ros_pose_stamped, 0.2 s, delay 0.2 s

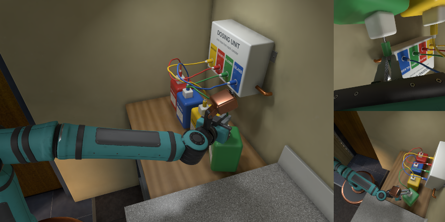R 857 -168 1096, 94 30 -12, -31 95 -1, 9. Camera 340 -596 1630, 41 67 -61, 84 -53 -2
pose: {position: {x: 0.8573, y: -0.1677, z: 1.0961}, orientation: {x: -0.119, y: 0.739, z: 0.100, w: 0.655}}
gripper: {position: 0.0086}

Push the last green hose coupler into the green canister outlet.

pose: {position: {x: 0.8589, y: -0.1672, z: 1.0723}, orientation: {x: -0.118, y: 0.749, z: 0.102, w: 0.644}}
gripper: {position: 0.0000}
